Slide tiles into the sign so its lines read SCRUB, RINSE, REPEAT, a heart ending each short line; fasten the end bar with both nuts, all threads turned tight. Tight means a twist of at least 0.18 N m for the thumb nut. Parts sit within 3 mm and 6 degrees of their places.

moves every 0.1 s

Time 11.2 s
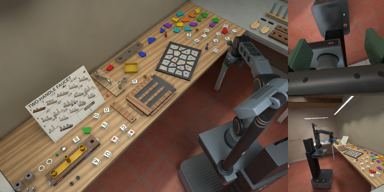C554 R629780506501600500592499539094e634716423

hold
B501500502
B503500507
B505500514
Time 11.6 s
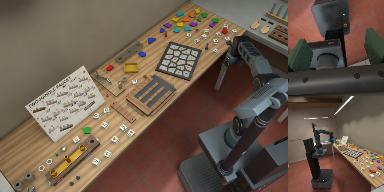C554 R628780507501600500592500540094e633716423

B508500521
B511500528
B514500535
R499500500 B517501541
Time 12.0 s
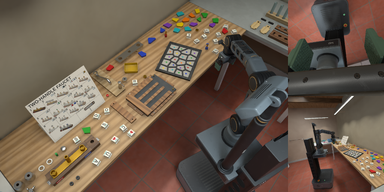C554 R616780510501600500588500547094e630716426

R499500500 B519501546
B521501552
B523501556
B526501563
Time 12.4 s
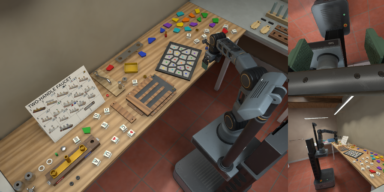C554 R595780513501600500580499561094e622716432

R499500500 B528502567
B530502572
B531502575
B532502578
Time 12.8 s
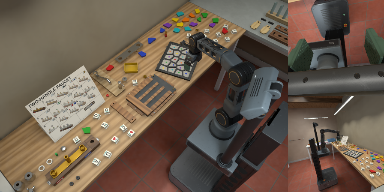C554 R565780512501600500565499576094e609716439

B533503582
B534503584
B535503584
B535503584
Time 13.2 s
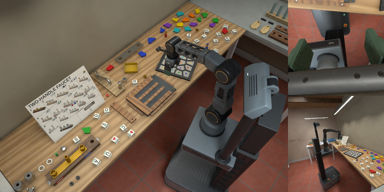C554 R532780503501600500544499590094e593716442

B536503587
B536503587
B536503586
B535503584
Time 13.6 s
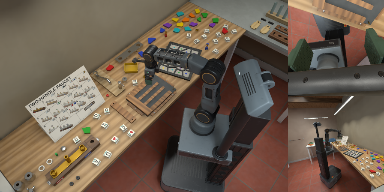C554 R505780488501600500523499597094e576716442

B534503583
B534503581
B533503578
B531503575
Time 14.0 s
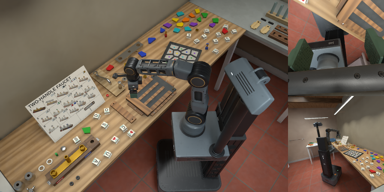C554 R481780465501600501498499600094e560716438

B529503572
B528503567
B527502561
B524502556
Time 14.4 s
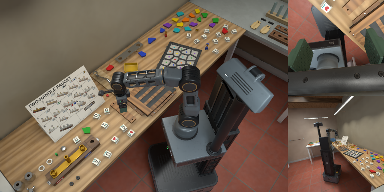C554 R463780439501600501476499597094e548716432

B522502552
B520502549
B517502542
B514502535
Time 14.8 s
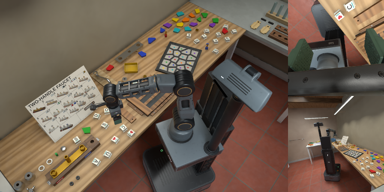C554 R456780423500600501464499593094e541716426

B512501529
R500500501 B509501523
B506501517
B504501511
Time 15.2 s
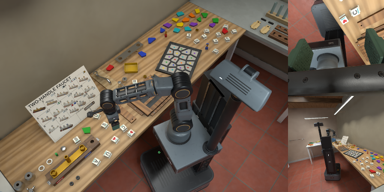C554 R453780414500600501458499591094e537716422

hold
hold
hold
hold
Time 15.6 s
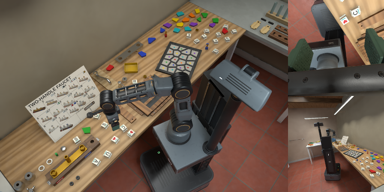C554 R453780414500600501457499590094e537716422

hold
hold
R493500501500500500460 B500500500
R483500502500499500460
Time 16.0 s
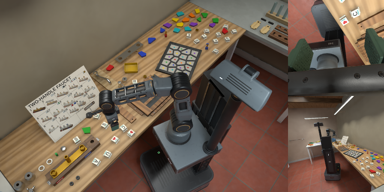C554 R452780414500600501457499590094e536716422

R468500504500498500460
R455500505500497500500
R445502506500496500460
R441507507500496500467
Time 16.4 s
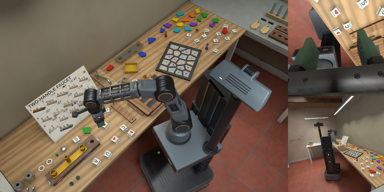C554 R432780416501600501453500588065e519720421

R446520507500496501500
R453533505500496501500
R463545504500496501500
R469553504500496501500
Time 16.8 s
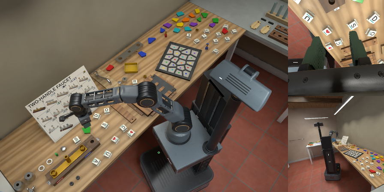C554 R413796419501600501448500585045e499731421

R473556503500496501500
R474556503500496501500
R474556503500496501500
R475555503500496501500
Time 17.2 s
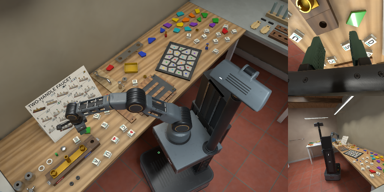C554 R402819421500600500443500582045e486744421

R476553502500496500500
R478547502500496500500
R484535502
R490521501500499501500
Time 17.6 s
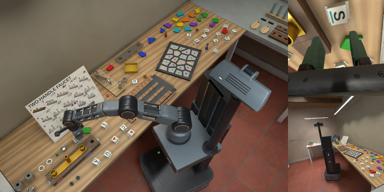C554 R395837422501600500439500579045e476760422

R496509500500499501500
R499503500
hold
hold
R500500500
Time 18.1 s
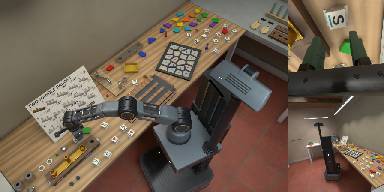C554 R394838422500600500438500579045e475762422

R499501500
R495506498
R490511496499499500500
R490513496
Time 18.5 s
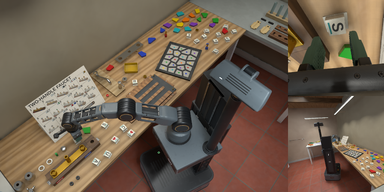C554 R391841421500600500438501578045e473765422

R492514497500499500500
R496517498
R498520499500499500493
R499516500
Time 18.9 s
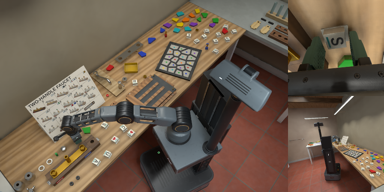C554 R390848420501600500437501577045e471772421

R500508500
hold
R500500500
hold
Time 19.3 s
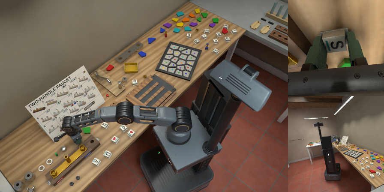C554 R390850420500600500437500577038e470773421

R500500500500501500483
hold
hold
R500500500
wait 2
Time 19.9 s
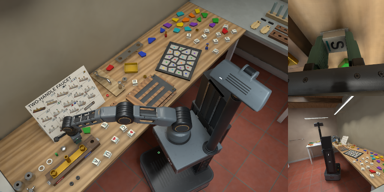C554 R390850420500600500438500578033e470773421

R500492500
R502482502
R509468508500499500500
R518460517
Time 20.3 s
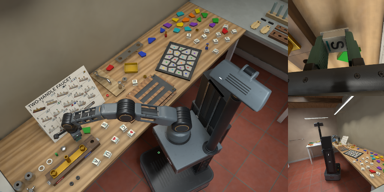C554 R392840422500600500437500577033e472767422

R531464530500499500500
R542476540500498500500
R549488546
R550496547
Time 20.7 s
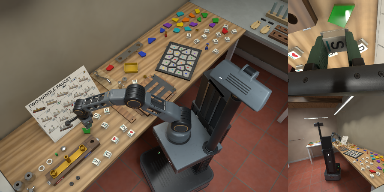C554 R410831439499600499435500576033e485746429

R550500547501499499500
R550501548501498499500
R551501548
R550501548500498500500
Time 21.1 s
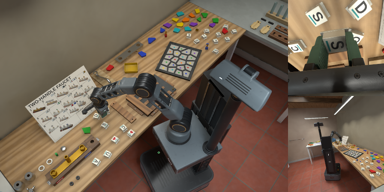C554 R431831458500600500434500575033e497734437

R550500548
R550500548501499499500
R550500548501499499500
R549501548501498500500
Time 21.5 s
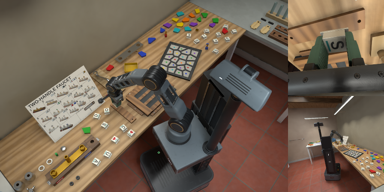C554 R453831478500600500432500574033e509728443

R550501548
R550500548500498499500
R549500548
R549500549501499499500
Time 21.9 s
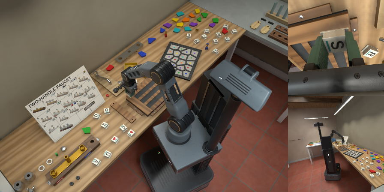C554 R472831495500600499431500572033e518726450

R549501549501499500500
R549500548501498500500
R550500549
R550500549500498499500
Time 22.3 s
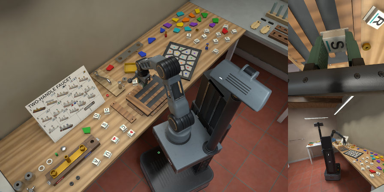C554 R496831517499600500429500571033e526727458

R549501549
R549503549501499499500
R545512544501499500500
R537520537501498500500
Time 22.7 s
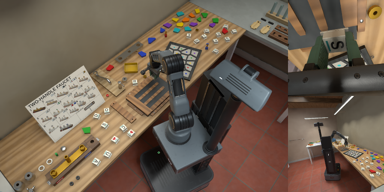C554 R516834536499600500428500569033e533732469

R525521525
R513517514
R505510506
hold
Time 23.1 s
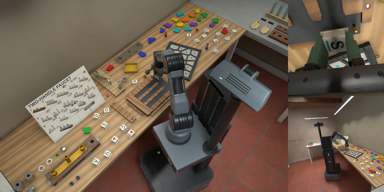C554 R521840541500600500427500568033e535737475

R500500501
hold
R500502500
R498510498499500499500
R496517497
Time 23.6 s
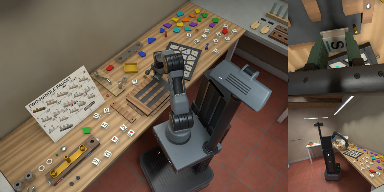C554 R521841541500600500427500568033e534738476

R496517498
R498512498
R498507497
R495502495
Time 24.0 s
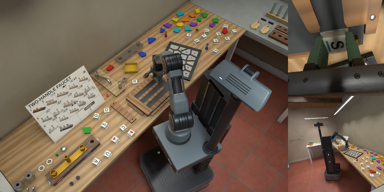C554 R519847540501600499427501568033e533740478

R490501489
R486501483
R485500482
R487500485500500500512
